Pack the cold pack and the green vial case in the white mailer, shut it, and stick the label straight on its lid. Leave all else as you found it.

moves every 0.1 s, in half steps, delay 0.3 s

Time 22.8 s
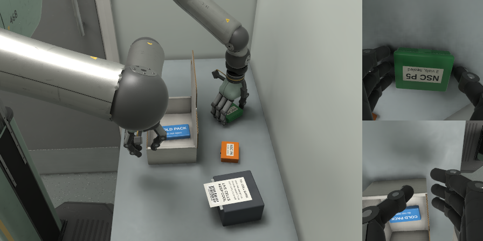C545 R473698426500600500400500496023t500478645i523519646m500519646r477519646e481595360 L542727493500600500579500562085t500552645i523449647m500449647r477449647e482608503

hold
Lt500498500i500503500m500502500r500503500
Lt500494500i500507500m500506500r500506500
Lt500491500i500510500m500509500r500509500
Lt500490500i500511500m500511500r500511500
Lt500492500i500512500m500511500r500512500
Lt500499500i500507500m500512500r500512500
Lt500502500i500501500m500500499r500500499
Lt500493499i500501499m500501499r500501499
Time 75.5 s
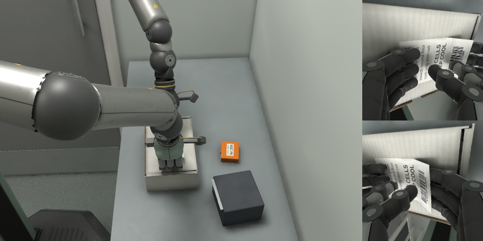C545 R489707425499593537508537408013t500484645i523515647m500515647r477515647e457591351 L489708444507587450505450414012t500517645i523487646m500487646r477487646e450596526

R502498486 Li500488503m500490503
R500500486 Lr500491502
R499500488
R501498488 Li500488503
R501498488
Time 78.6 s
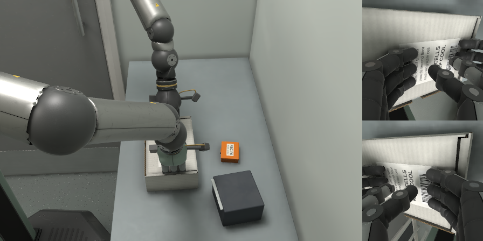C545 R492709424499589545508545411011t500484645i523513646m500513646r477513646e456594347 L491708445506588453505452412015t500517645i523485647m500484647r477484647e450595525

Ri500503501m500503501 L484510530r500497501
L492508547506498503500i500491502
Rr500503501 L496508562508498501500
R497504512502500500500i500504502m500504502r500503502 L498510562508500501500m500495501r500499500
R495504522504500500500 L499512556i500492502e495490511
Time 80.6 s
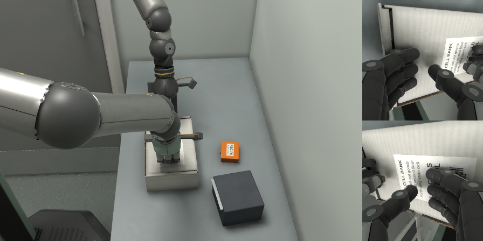C545 R488709432499589546508546412013t500484645i523514647m500514647r477515646e456596350 L488709461506591459505459409013t500517645i523487646m500486646r477486646e447591532

R500504480i500504500r500502501 Li500487503m500492502
hold
Ri500505501
Ri500504501 Lr500497502
Rm500504501
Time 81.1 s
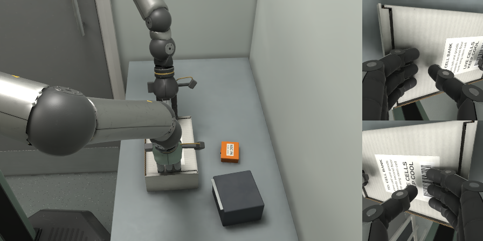C545 R488709425498590544508544411012t500484645i523514646m500514647r477515646e456594346 L488708461506591459505459409013t500517645i523486646m500486646r477485646e447591532

R499506496 Li500487504
R499508496
R496510498i500504502 Li500487504m500492503
R495510507502500500500i500504502 Li500487503
R495508522504500500500
R493508539506500501500 Li500487503m500493502r500497501
R492508551508500501500
R491508557508500501500 Lr500497500
R493508558506500501500i500503502 Lm500494502
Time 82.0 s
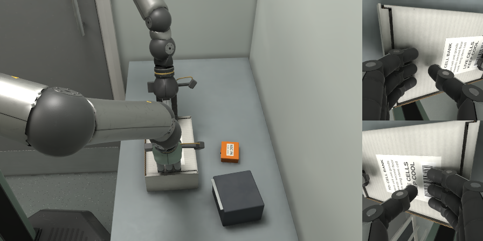C545 R488709426499589545508545411013t500484645i523515646m500514646r477514646e456595347 L488708461506591459505459409014t500517645i523485647m500485647r477485647e447591532

R496508552506500501500
R501508538r500503501
R508510517m500504502r500503502 Li500488503
R512512497i500504502
R514512471498500502500m500504502 Lr500498501
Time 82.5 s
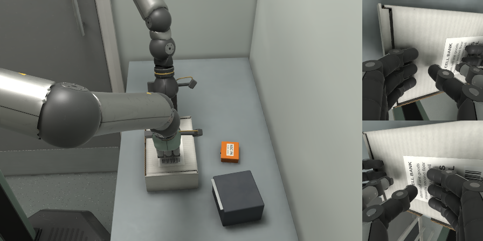C545 R488709441499586551508550414013t500484645i523514647m500515646r477514646e456599356 L488708461506591459505459409014t500517645i523485647m500485647r477485647e447591532

R512510449494500499500
R508510434490500499500 Lr500498501
R504510432490500501500i500507502m500507502r500507502 Lr500498501
R504510438492500501500i500508502
R500510448492502499500i500509503m500508503r500508502
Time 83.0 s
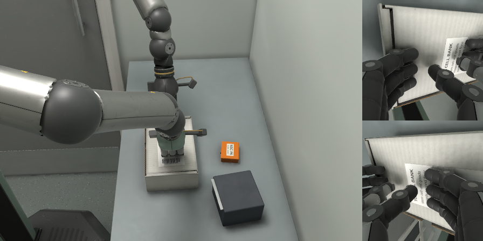C545 R490709438498587550508550414011t500484645i523512646m500512646r477512646e456598355 L488708462506591459505459409013t500517645i523486646m500486646r477485646e447591532

R498510464 Li500487504
R499510474i500509503m500509503r500509502
R498510482498500502500i500510502
Rr500509502
Rm500509502
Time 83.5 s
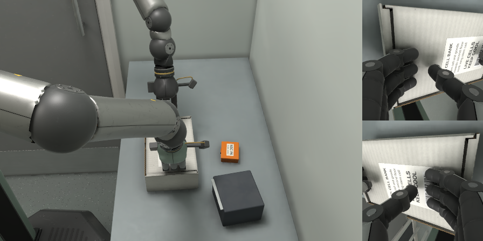C545 R492709426499590545508544411011t500484645i523512646m500512646r477512646e456595348 L488708462506591459505459409013t500517645i523486646m500486647r477485646e447591532

Ri500509503
R497510492t500498500i500511503m500512502r500510502 L495508505t500501500i500485504m500491502r500496501
R497498494t500494500i500516502m500516502r500515502 L496498503t500505500i500481503m500486502r500492501
R495482493t500491500i500521502m500520502r500519502 L498482504t500508500i500476503m500482502r500487501
R490460487t500489500i500523500m500522500r500521500 L497458506t500511500i500473501m500480500r500489500
R483436476t500489500i500514499m500514499r500512499 L495436509t500511500i500477499m500489499r500492499
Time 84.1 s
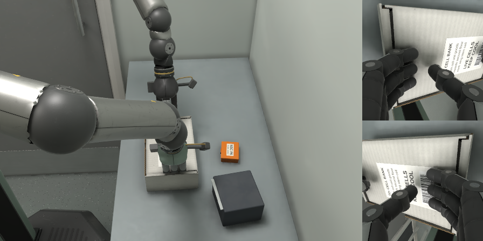C545 R492708425499590544508544411018t500482645i523517647m500518647r477518647e456594347 L488708461506591459505459409018t500518645i523483647m500482647r477482647e447590532

R469424460i500500499m500500499r500500499 L490424513i500499498m500500498
R458424448t500496500i500493499m500494499r500494499 L488422517i500510498m500505499
R450432446m500493500 L488432519t500502500i500513499
R452444446i500495500m500495500r500496500 L488444517i500509499
R461460457 L490460513
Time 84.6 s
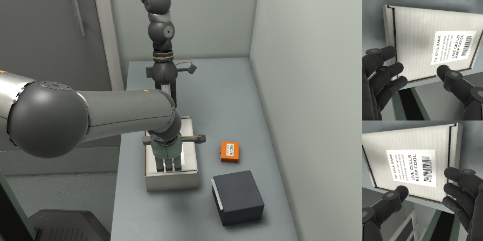C545 R486692417499590544508544410046t500470645i523534647m500534647r477533647e454582333 L487692465506591460506459409044t500530645i523462647m500468647r477471647e442581540

R469474470 L495472507
R484486486e496486487 L496486501
hold
L498500500
R496502500
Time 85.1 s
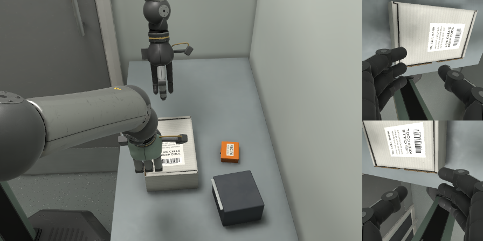C545 R477683407499590544508544410042t500470645i523529647m500529647r477529647e449575321 L485682468506591460506459409042t500531645i523471647m500470647r477471647e438576544

hold
hold
R496498498
R494498497
hold
hold
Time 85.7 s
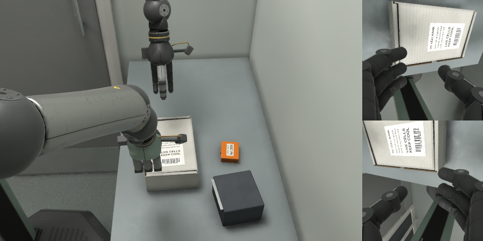C545 R477682407499590544508544410042t500470645i523529647m500529647r477529647e449573321 L485682468505591460506459409042t500531645i523471647m500470647r477471647e438576544

hold
hold
hold
hold
hold
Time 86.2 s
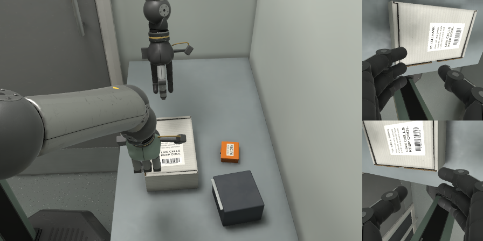C545 R477682407499590544508544410042t500470645i523529647m500529647r477529647e448573320 L485682468505591460506459409042t500531645i523471647m500470647r477471647e438576544

hold
hold
hold
hold
hold
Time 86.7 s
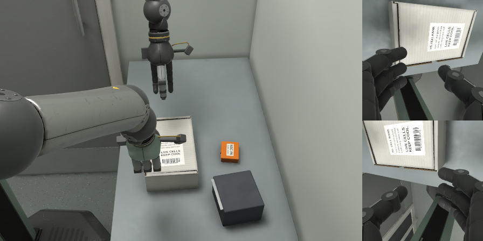C545 R477682407499590544508544410042t500470645i523529647m500529647r477529647e448573320 L485682468505591460506459409042t500531645i523471647m500470647r477471647e438576544

done
